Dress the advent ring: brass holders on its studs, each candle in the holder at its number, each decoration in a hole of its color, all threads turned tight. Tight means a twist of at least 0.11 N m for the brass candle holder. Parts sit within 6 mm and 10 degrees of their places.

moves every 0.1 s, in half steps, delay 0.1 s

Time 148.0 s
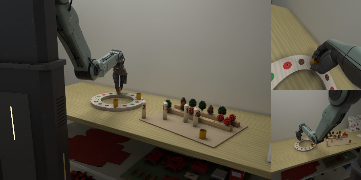C515 R473613671499600501530500595021t519536648i531575650m508576649r486551568e442561559

R498500500500558500500
R498500500500558500500
R498500500498560500500t503514497
R498500500498564500500
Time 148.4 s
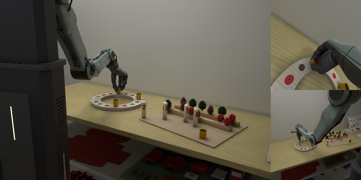C515 R473613671499600501568500573021t519536648i531575650m508576649r486551568e437559563

R496500499498566500500
R496500499498562500500
R498500502498556500500
R498500502498544500500
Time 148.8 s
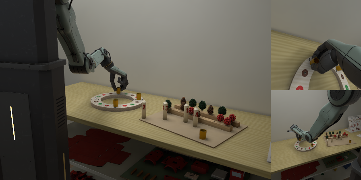C515 R473613671500600501594500533021t520536649i531575650m508576649r486551568e434551573

R498500500498530500500t501512497
R498500500498516500500t501505499i499497499m500497499
Rt501500500i500501500m500501500
R496500499500494502500t500499500
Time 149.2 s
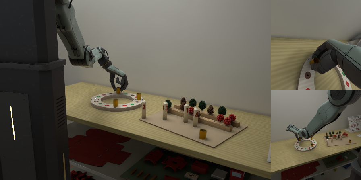C515 R473613672500600500599500514022t520536649i531575650m509576649r486551568e433546578

R498500500500482502500
R498500500500470500500t500499500i500500499m500500499
R498500500500460500500t500498500i500501500m500501500
R500500500500448500500t500495500i500505500m500505500r500499502
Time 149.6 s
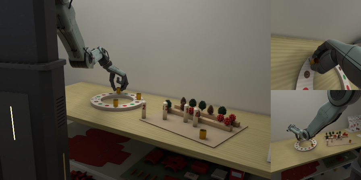C515 R473613671500600500595500531025t520535649i531578650m508579649r486551568e434552572

R500500500502440500500i499506500m500506500r500498506
R500500498502436500500i499504500r500499506
R505500497500436500500i500501500m500501500r500499507
R504500499500438500500m500498500r500499506
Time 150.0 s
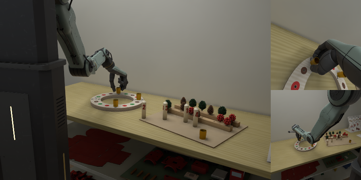C515 R472613671500600500572500570035t520530649i530583650m508585649r487550573e437559562

R504500499502440502500r500499505
R502500498502442502500
R502500498502442502500
R502500500500440502500
